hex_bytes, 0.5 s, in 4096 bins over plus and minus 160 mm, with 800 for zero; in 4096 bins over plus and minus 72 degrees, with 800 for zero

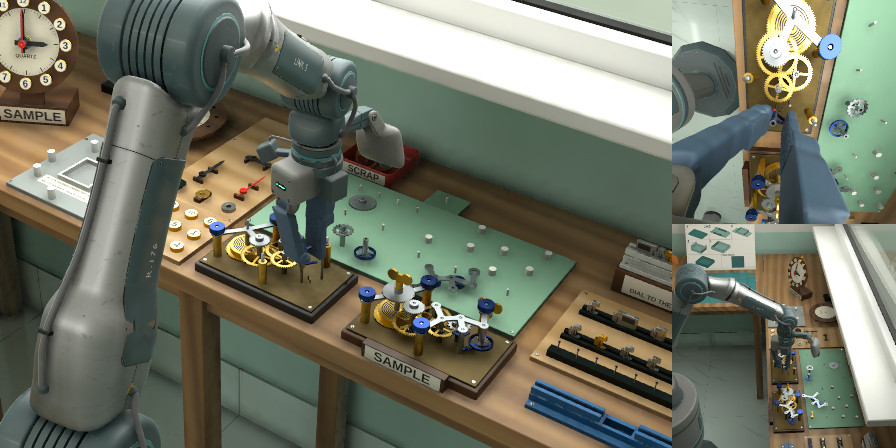R 11 880 1228, 0 100 0, 71 0 70, 17. Base. Camera 934, 3 56 83, 100 -5 0

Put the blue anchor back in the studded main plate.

8027FB923800800800E14800800800
